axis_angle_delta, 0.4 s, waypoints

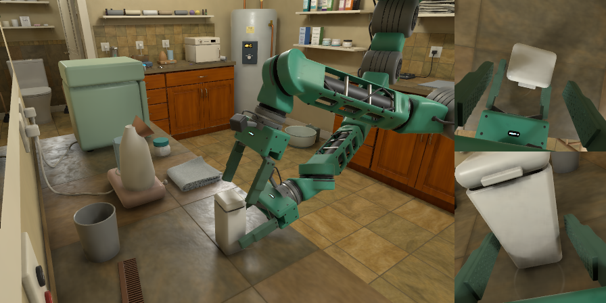R 693 94 39, 95 14 -29, 14 -99 0, 81. L 677 90 142, 43 6 -90, 14 -99 0, 88. Base. Camera 880 589 459, -31 -86 -40, -94 34 -1

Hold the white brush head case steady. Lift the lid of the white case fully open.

right position: 0.7 0.1 -0.2; rotation: -0.27 0.96 0.02 0.1; gripper: 4.7
left position: 0.4 0.0 -1.5; rotation: 0.14 -0.68 -0.72 0.4; gripper: 7.8
base: 0.0 0.0 0.0
